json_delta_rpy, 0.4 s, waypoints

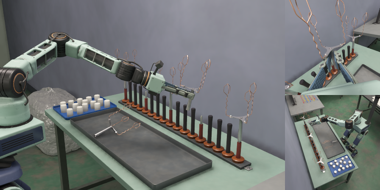R 615 -381 240, 64 -67 -38, -71 -70 4, 13. Base. Camera -505 -1156 696, 70 64 -32, 67 -74 -2

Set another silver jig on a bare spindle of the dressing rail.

{"arm": {"position": {"x": 49.6, "y": -18.7, "z": 1.5}, "rotation": {"roll": -8.1, "pitch": -10.5, "yaw": -7.8}, "grip": 0.00}, "base": {"forward": 0.0, "left": 0.1, "turn_left": 0.0}}
